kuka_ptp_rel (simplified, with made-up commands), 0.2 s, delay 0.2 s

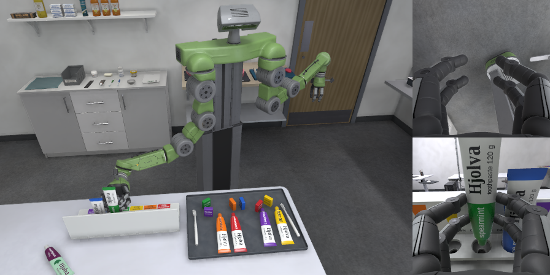R joints 88 -3 36 57 114 -81 23, 332 -700 135, 94 -34 1, -34 -94 0, 36, tips 18 -25 146, 18 26 146, -18 25 146, -18 -24 146. L joints 102 2 93 21 67 -156 115, -16 647 188, 0 0 -100, 86 -51 0, 40, tips 18 28 147, 18 -28 147, -18 -28 146, -18 28 147. Torso joints 771. Base. Camera 1247 -691 1005, -77 34 -55, 41 91 -1

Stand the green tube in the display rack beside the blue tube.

R: GRIP(21.1)
L: PTP_REL {A1 0.01, A2 -0.05, A3 0.06, A4 0.00, A5 0.02, A6 -0.02, A7 0.01}
L: GRIP(40.0)
